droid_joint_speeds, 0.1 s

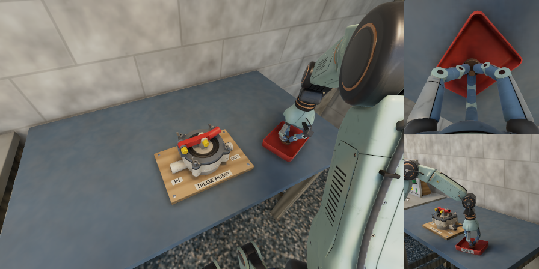R joints 42 16 102 10 53 -79, 342 -310 37, 0 0 -100, 85 52 0, 9, tips 0 -12 145, 11 6 145, -11 6 145. Torso joints 156. Base. Camera 54 178 546, 62 -28 -73, -41 -91 0

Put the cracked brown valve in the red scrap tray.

[-0.01, 0.04, 0.03, 0.01, -0.06, -0.01, 1.00, 0.000, 0.000, 0.000, 0.000, 0.000, 0.000, 0.000, 0.000, 0.000, 0.000, 0.000, 0.000, 0.00]
